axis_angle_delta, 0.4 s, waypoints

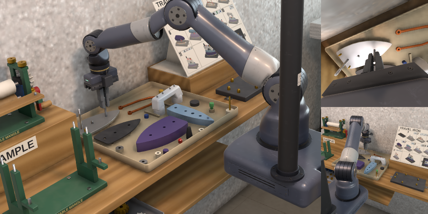R 630 240 72, 0 0 -100, 0 -100 0, 8. Base. Camera -758 1189 850, 68 -59 -44, -68 -73 -8

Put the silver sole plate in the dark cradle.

position: 0.0 0.0 1.2; rotation: -0.55 0.82 -0.16 0.1; gripper: 0.0
base: 0.0 0.0 0.0
